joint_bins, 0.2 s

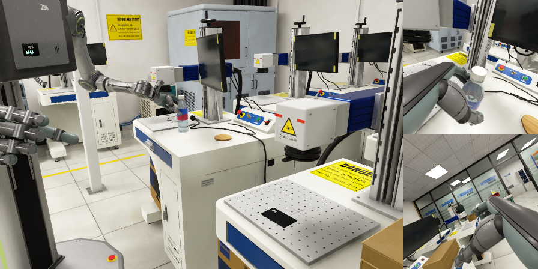R joints -12 46 124 -35 -41 137, 575 -521 1108, 95 22 -24, 31 -85 43, 114, tips 18 -13 147, 25 124 148, 5 125 149, -15 125 145, -33 123 122. L joints -25 45 117 -14 -64 134, 416 648 880, 70 7 -71, 4 -100 -5, 84, tips 18 -4 148, 29 -106 149, 8 -106 149, -12 -48 78, -26 -46 71. Torso joints 824. Camera 907 -909 1236, -23 93 -29, 97 23 -3

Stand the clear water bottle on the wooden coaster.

128 128 128 128 128 128 255 128 128 128 128 128 128 128 128 128 128 128 128 128 128 128 127 115 119 103 141 153 187 128 128 128 128 128 128 128 128 128 128 128 128 128 128 128 128
